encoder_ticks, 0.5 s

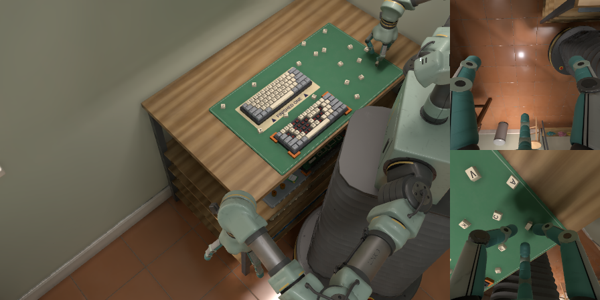R joints 49 118 -83 120 -106 64 -1, 165 -572 68, 0 0 -100, -97 23 0, 30, tips 0 -22 146, 20 11 147, -20 12 146. L joints 120 74 -105 107 -122 125 -100, 403 432 245, 0 0 -100, 0 -100 0, 142, tips 0 82 147, 71 -41 147, -71 -41 147. Torso joints 343. Base. Camera 257 825 1386, 21 -50 -84, -94 -34 -4
2606,3388,1100,3415,839,2779,2040,30,0,-22,146,20,11,147,-20,12,146,3411,2886,852,3268,660,3472,907,142,0,82,147,71,-41,147,-71,-41,147,343,0,0,2048

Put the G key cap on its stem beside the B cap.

2606,3360,1061,3402,820,2739,2070,30,0,-22,146,20,11,147,-21,12,147,3411,2886,852,3268,660,3472,907,142,0,82,147,71,-41,147,-71,-41,147,343,0,0,2048
